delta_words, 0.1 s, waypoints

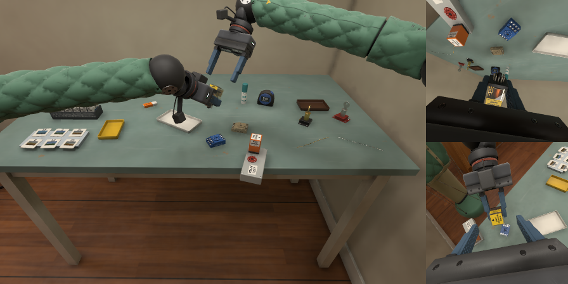R 26 269 670, -40 78 -49, -77 0 64, 82. L -3 337 633, 50 62 60, -77 0 64, 34. Camera 529, 0 62 79, 100 0 0

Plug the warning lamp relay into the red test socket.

R left 2 down 4 near 2 tipaway 0 L tipaway 0 close 10
